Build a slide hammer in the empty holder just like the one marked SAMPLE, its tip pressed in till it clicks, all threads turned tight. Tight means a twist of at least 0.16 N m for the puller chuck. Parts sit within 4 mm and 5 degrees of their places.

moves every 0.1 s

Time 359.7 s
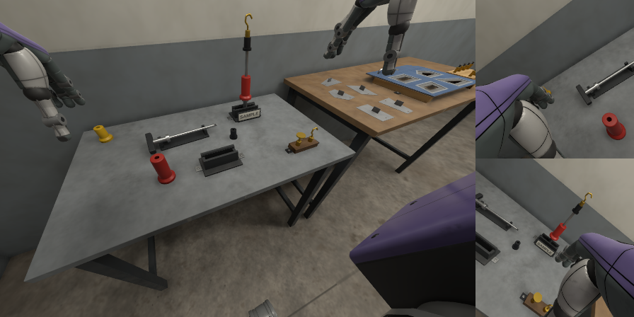C546 R557522336500600500453500588096t515488623i521606624m504606625r487607622e613527287 L431535309500600500547500412096t515512623i521394624m504394625r487393622e394511235

hold
B504501500
B515503500
B530505500
B544507500
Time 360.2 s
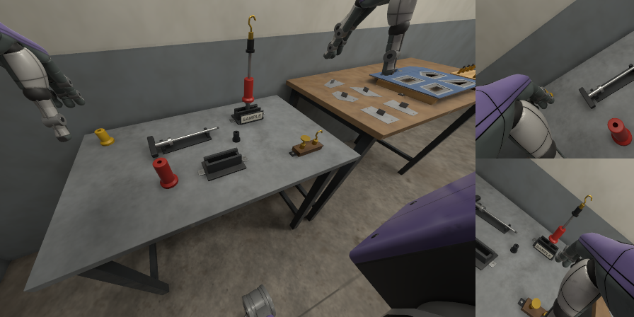C546 R557522336500600500453500588096t515488623i521606624m504606625r487607622e614527286 L431535309500600500547501412096t515512623i521394624m504394625r487393622e395511234

B555509500
B561510500
B561510500
B556510500
B549509500
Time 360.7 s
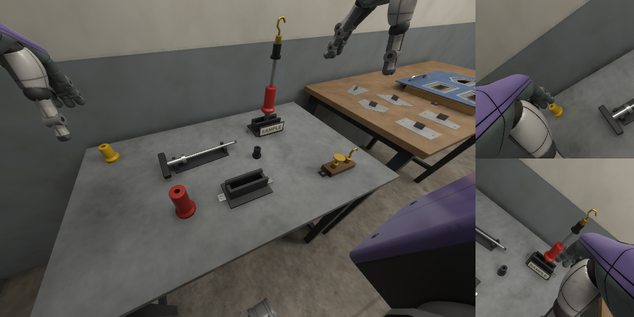C546 R557522336500600500453500588096t515488623i521606624m504606625r487607622e615527285 L431535309500600500547500412096t515512623i521394624m504394625r487393622e395511233

B538507500
B523504501
hold
hold
hold
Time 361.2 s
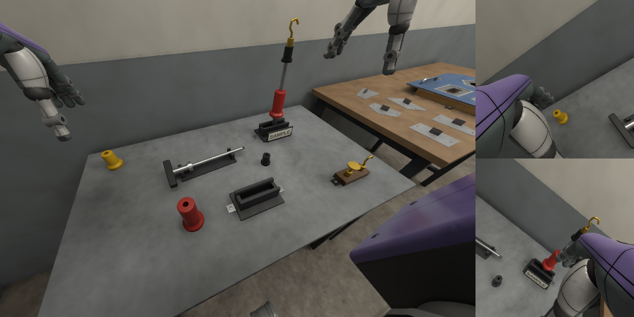C546 R557522336500600500453500588096t515488623i521606624m504606625r487607622e613526287 L431535309500600500547500412096t515512623i521394624m504394625r487393622e394511235

hold
hold
hold
hold
hold
hold
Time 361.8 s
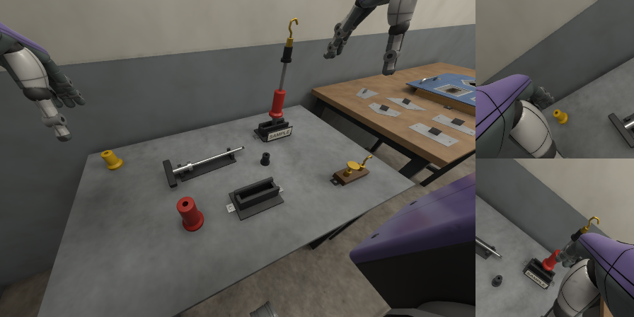C546 R557522336500600500453500588096t515488623i521606624m504606625r487607622e613527287 L431535309500600500547500412096t515512623i521394624m504394625r487393622e394511235

Li501500500r500513502
Li502500500m501500500r500540494
Lm502500500r502562468
Li502500500r503553450
Lr503526453
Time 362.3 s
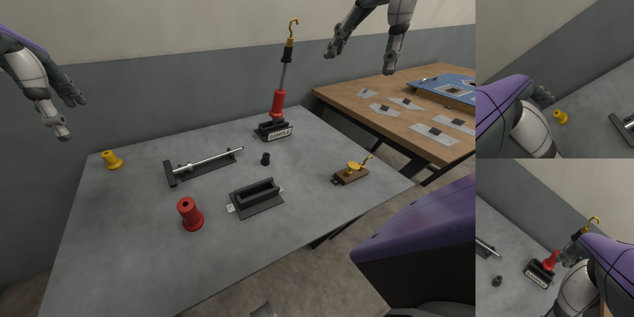C546 R557522336500600500453500588096t515488623i521606624m504606625r487607622e613527287 L431535309500600500547500412096t515512623i523394624m506394625r489454594e394511235

Lr501506473
Lr500500491
Lt500499500i500503501m500501500r500500496
L505505504500500503500t500494501i500510501m500507500
L511513509501499507500t500489501i500515501m500512500
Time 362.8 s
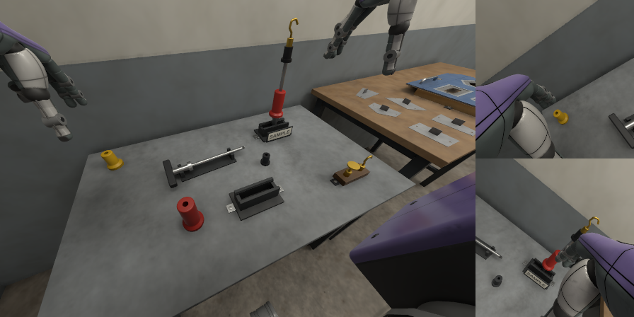C546 R557522336500600500453500588096t515488623i521606624m504606625r487607622e613527287 L432535310498600500548501412096t515511623i524398625m506395625r490460567e394511236

L519522515501498513500t500485501i500512500m500512500
L524529520501497517500t500487500i500510499m500512500
L528533523501497519500t500488500i500504500m500512500
L530534524501497519500t500494500i500505500m500510500e539493542
L530534524501497520500t500495500i500505500m500505500e547481539
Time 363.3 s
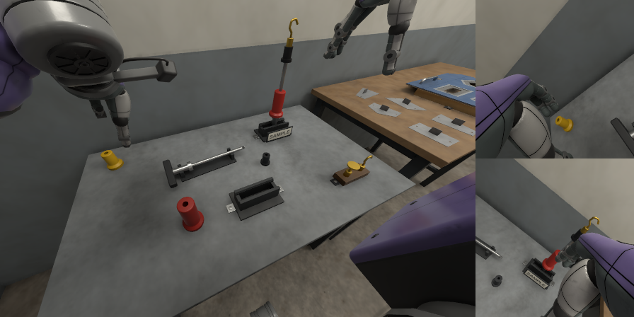C546 R557522336500600500453500588096t515488623i521606624m504606625r487607622e613526287 L442548319473596501549514414065t515493624i524413625m506413625r490460566e408511254

L527532524502497520500t500497500i500502500m501500500e553486538
L527534524502497519500t500487499i500506500m500504499r500500498e554504538
L528535524501497519500t500499500i500501500m500501500r499500500e552524536
Re500500499 L528536523501498519500r500500501e550543533
L529539522501498518500r500500501e548556526
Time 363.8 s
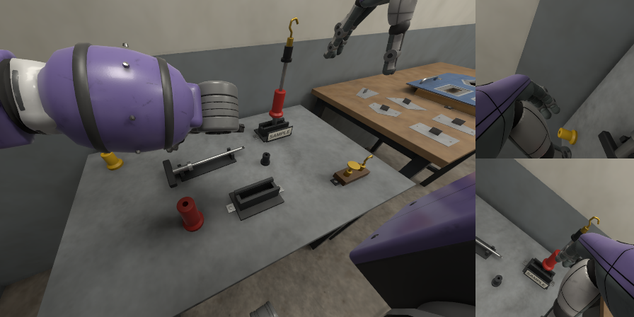C546 R557522336500600500453500588096t515488623i521606624m504606625r487607622e613526287 L456567332439579500545535418053t515486624i524418625m506418625r490460566e435516273

L528542517501498514500e543558517
L524543511501499509500e534555508
L518538505501500504500e523545502
L513531501e515535499
L507517500e506519498
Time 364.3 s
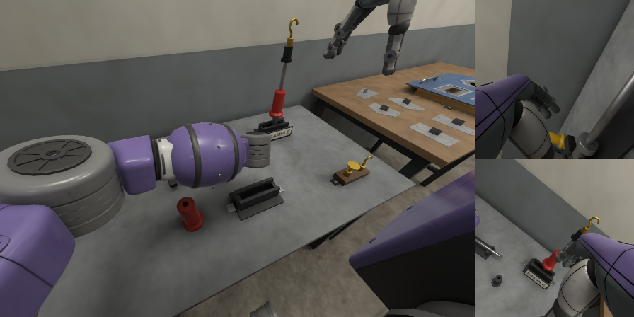C546 R557522336500600500453500588096t515488623i521606624m504606625r487607622e613526287 L467586338428569500541542419056t515489624i524418625m506417625r490460566e452541278

hold
L501502500
hold
hold
L498500500500499501500
L495501501499497501500
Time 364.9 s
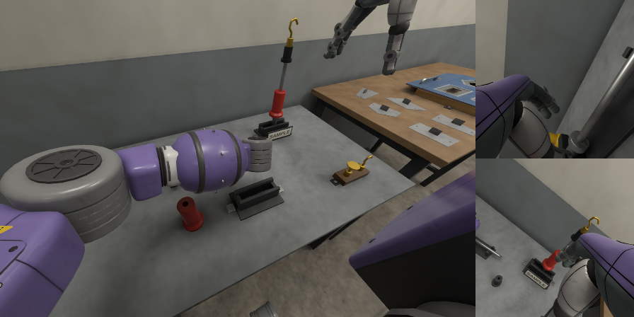C546 R557522336500600500453500588096t515488623i521606624m504606625r487607622e613526287 L468588338428569500541543419056t515489624i524418625m506417625r490460566e452543277

L495501501499497501500
hold
hold
L495509500500499500500
L489518500e496516497
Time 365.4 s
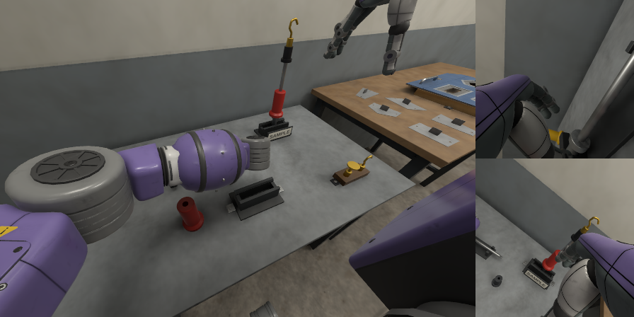C546 R557522336500600500453500588096t515488623i521606624m504606625r487607622e613526287 L466588338427569497543542420056t515489624i524418625m506417625r490460566e453545277

L487522500500499501500e494522494
L488520500e494522493
L491515500e495517494
L493511500e496512496
L497506500e498507498
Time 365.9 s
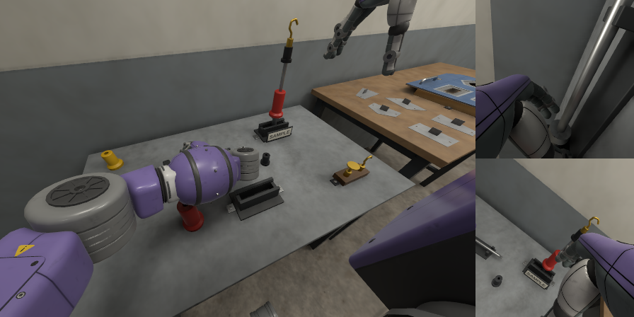C546 R557522336500600500453500588096t515488623i521606624m504606625r487607622e613527287 L460598338427568496544543421056t514489624i524418625m506417625r490460566e450554274

hold
hold
hold
Lt502495500i500505500m500505500
hold
Lt502495500i500505500m500505500
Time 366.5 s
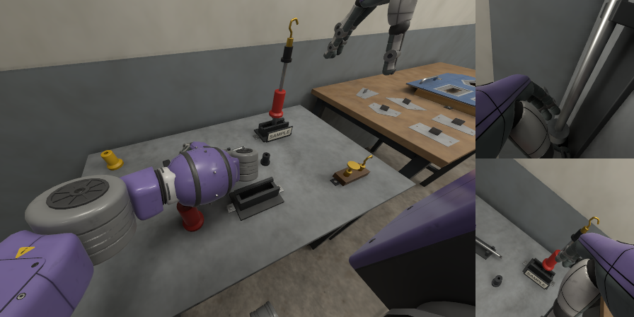C546 R557522336500600500453500588096t515488623i521606624m504606625r487607622e613526287 L460599338427568496544542421047t514484624i524422625m506421625r490460566e450554274

Lt501496500i500505500m500505500
Lt501496500i500505500m500505500
Li500505500m500505500
Lt500497500i500505500m500505500
Lt500497500i500505500m500505500
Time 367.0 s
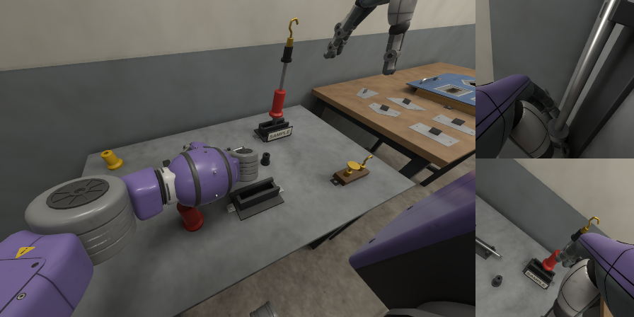C546 R557522336500600500453500588096t515488623i521606624m504606625r487607622e613526287 L460599338427568496543543421037t515480624i524428625m506428625r490460566e450555274

Lt500497500i500505500m500505500
Lt500500501i500505500m500505500
Lt500502500i500505500m500505500
Lt500502500i500505500m500505500
Li500505500m500505500
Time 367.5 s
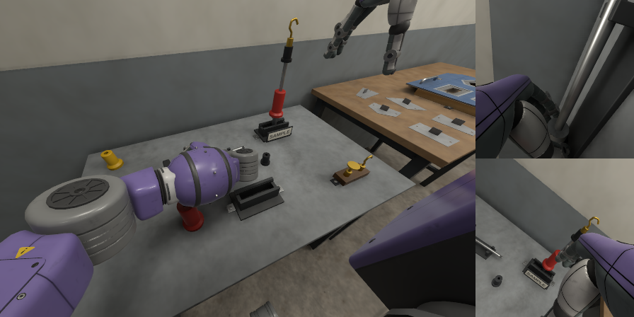C546 R557522336500600500453500588096t515488623i521606624m504606625r487607622e613526287 L460599338427568496543543421029t515480624i524436625m506435625r490460566e450555274

Li500505500m500505500
Li500501500m500505500
Li500499500m500505500
Lm500505500
Lt500493499i499503499m500502499
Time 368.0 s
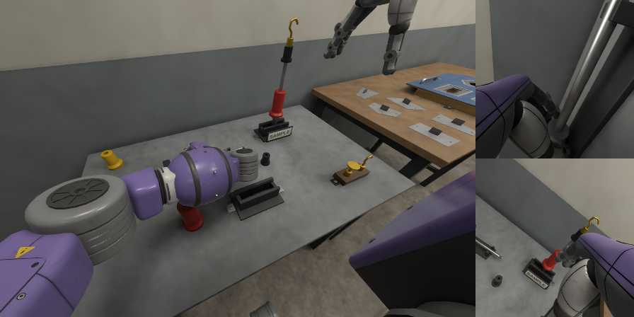C546 R557522336500600500453500588096t515488623i521606624m504606625r487607622e613526287 L460599338427568496543543421026t515481624i524437626m506442626r490460566e450554274

Lt501481496i499510497m500507496r500500498
L500501499t502470492i498515495m499512493r500500497
L500495500t503468490i498515494m499515492
L500486500i497516494m499516492r500500497
L501475500499502498500r500500497
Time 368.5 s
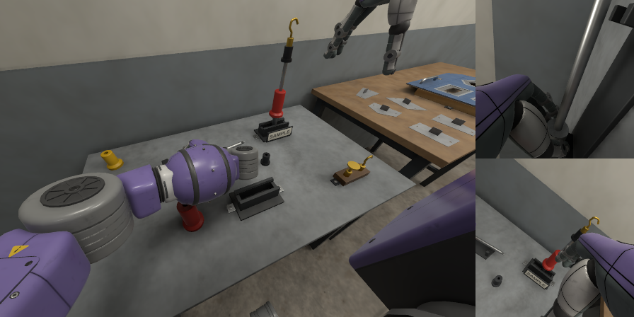C546 R557522336500600500453500588096t515488623i521606624m504606625r487607622e613526287 L460595338427568496543542420020t516477624i524440625m505443625r490460563e449553274

L503467498497505494500t502469490
L505463497495507491500m500513493r500500497
L506462497494509488500e476477499
L507464496493511486500e475477497
L508467495493512486500t501474491i497516494m499511495r500499497e475473496
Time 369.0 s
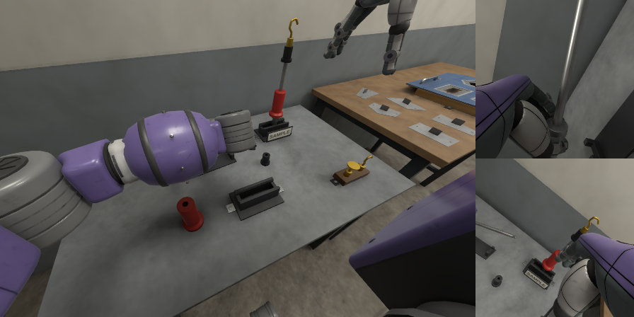C546 R557522336500600500453500588096t515488623i521606624m504606625r487607622e613526287 L463579336439580499538528412015t516473624i524441625m506446624r490460559e438543274

L510473495493512486500e479472496
L512477494492511486500e483475496
L514482493492511486500e485478495
L515484493493511485500r500498499e487484495
L516487493493511485500e487493494
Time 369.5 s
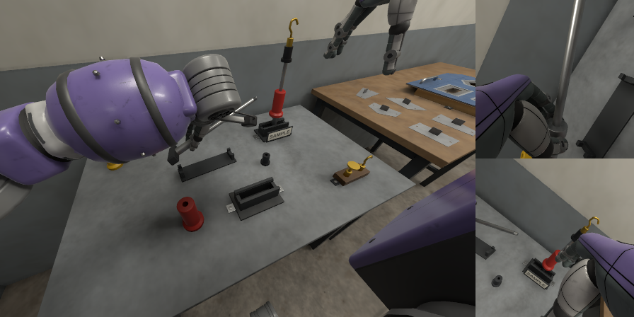C546 R557522336500600500453500588096t515488623i521606624m504606625r487607622e613526287 L471568333464593498521506402015t516473624i523441625m505446624r490458556e429531272

L516489493493512485500e488500494
L517491493492512486500
L517492492492511486500
L517493492493511486500
L517494492493511485500
